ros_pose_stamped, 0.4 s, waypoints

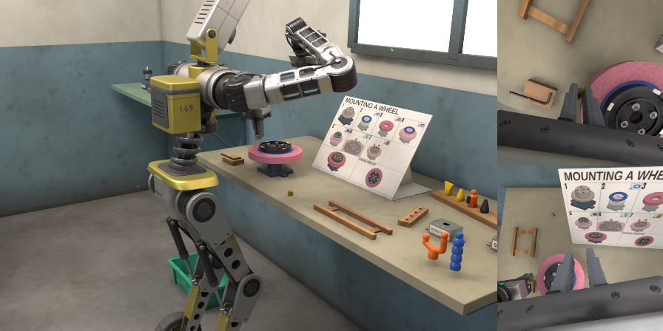R 405 -126 346, 48 13 -87, 26 -97 0, 20. L 319 94 124, 20 5 -98, 22 -98 0, 10. Base. Camera -749 -1562 619, 50 81 -30, 85 -52 0
right_pose: {position: {x: 0.4048, y: -0.1255, z: 0.3459}, orientation: {x: -0.958, y: -0.127, z: -0.257, w: 0.032}}
right_gripper: {position: 0.0198}
left_pose: {position: {x: 0.3192, y: 0.0943, z: 0.1237}, orientation: {x: -0.988, y: -0.110, z: -0.103, w: 0.014}}
left_gripper: {position: 0.0098}
base: {forward: 0.0000, left: 0.0000, turn_left: 0.000}

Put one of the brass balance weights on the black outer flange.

right_pose: {position: {x: 0.4050, y: -0.1258, z: 0.3459}, orientation: {x: -0.958, y: -0.125, z: -0.256, w: 0.032}}
left_pose: {position: {x: 0.3194, y: 0.0272, z: 0.1324}, orientation: {x: -0.994, y: -0.002, z: -0.105, w: 0.002}}
left_gripper: {position: 0.0000}
base: {forward: 0.0002, left: 0.0000, turn_left: 0.000}
